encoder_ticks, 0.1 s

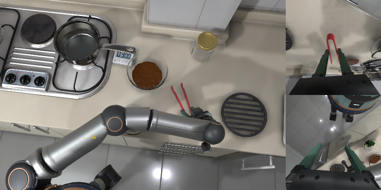R joints 148 29 -106 95 -39 101 -116, 330 -116 285, 0 0 -100, 0 100 0, 80. L joints 103 -3 -114 50 -92 95 -62, 586 115 50, 19 48 -85, -94 35 -1, 29. Torso joints 296. Camera 305 39 976, 19 24 -95, 79 -62 0
3731,2380,847,3129,1600,3197,725,80,3223,2019,757,2614,1000,3131,1343,29,296

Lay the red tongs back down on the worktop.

3731,2380,847,3129,1600,3197,725,80,3196,2012,744,2605,986,3113,1351,29,296
